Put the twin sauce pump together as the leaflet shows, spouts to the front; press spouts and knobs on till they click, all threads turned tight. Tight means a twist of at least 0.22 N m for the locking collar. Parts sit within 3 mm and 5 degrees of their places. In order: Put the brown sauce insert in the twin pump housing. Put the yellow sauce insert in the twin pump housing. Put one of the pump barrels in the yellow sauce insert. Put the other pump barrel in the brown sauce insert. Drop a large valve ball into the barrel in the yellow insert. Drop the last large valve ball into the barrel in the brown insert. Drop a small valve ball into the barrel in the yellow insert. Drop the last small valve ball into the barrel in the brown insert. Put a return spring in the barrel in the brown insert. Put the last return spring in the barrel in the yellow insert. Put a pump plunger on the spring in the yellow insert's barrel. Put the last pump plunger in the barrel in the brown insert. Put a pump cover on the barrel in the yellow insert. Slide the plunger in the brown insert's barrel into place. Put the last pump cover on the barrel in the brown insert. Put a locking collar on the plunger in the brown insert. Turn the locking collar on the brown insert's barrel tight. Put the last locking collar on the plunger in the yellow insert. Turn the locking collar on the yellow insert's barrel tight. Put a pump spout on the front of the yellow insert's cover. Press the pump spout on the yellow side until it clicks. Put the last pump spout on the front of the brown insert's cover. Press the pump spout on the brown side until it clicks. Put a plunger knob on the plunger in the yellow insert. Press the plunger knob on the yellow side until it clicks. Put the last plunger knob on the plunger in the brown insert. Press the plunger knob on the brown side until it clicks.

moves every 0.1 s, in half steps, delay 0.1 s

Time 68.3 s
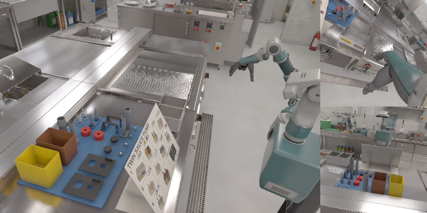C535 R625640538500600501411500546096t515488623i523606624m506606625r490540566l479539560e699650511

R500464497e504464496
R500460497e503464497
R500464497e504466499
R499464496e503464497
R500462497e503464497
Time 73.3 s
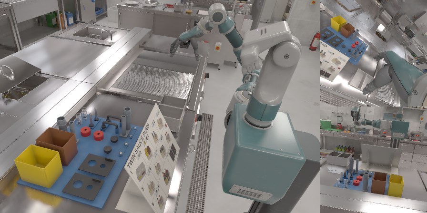C535 R536602500500600501403500525096t515488623i523606624m506606625r490540566l479539560e617610490

hold
hold
R480496486501500501500t500505501i500491501m500494500
R456494477501500504500t500511501i500486501m500489500
R427496466500500506500t500511501i501486500m500488500
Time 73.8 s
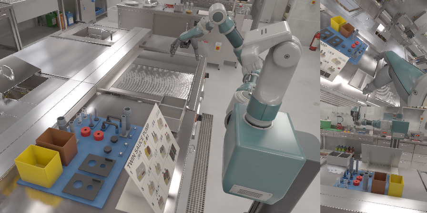C535 R535602500500600501403499525096t515489623i523603625m506605625r490540566l479539560e616610490

R410500458502500507500t500513500i501489500m500488500
R399506452502500507500t500512500i500488500m500488500
R396508449503500508500t500512500i500487500m500488500
R396512449502500510500t500513500i500488500m500488500
R397514451502500510500t500511500i500488500m500488500
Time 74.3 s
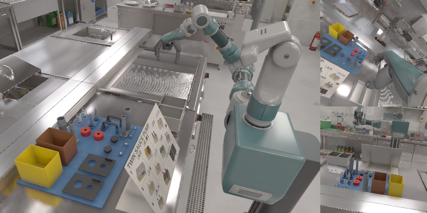C535 R513602490494600503403494525059t515509624i524581625m506585625r490540566l479539560e600608496

R399518452502500510500t500510500i500489500m500488500
R400520451503502508500t500509500i500495500m500488500
R400522451503502508500t500509500i500496500m500495500
R400524451503500508500t500503500m500496500e422500497
R400528451502500510500t500504500
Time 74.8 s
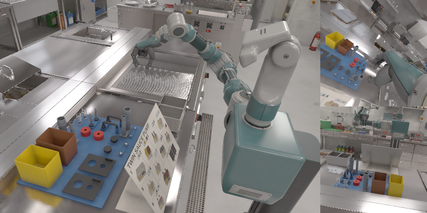C535 R483608478486599504404486526027t515525624i524567625m506568625r490540566l479539560e573608498

R404532452502500510500t500503499i500498499m500497499r500500499
R404538452502500510500t501512497i499494498m500493498r500500497l500500498
R406540453503500508500t500502500i500499500m500499500r500500499l500499500
R406544453503502508500t500506499i500497500m500497499r500500499l500500499
R407550455503502508500t499495501i500503501m500503501r500500501l500500501
